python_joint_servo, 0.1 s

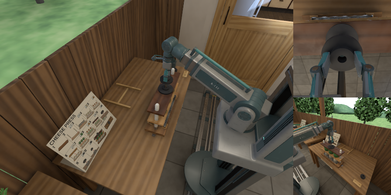R joints 18 108 22 22 0 -108 -18, 506 -150 359, 0 0 -100, 0 -100 0, 48. Torso joints 682. Base. Camera 331 652 1030, 25 -64 -73, -93 -36 -1
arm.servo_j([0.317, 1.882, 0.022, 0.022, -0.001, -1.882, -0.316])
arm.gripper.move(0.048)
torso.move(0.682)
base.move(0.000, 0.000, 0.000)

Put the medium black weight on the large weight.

arm.servo_j([0.318, 1.858, 0.019, 0.019, -0.001, -1.858, -0.317])
arm.gripper.move(0.038)
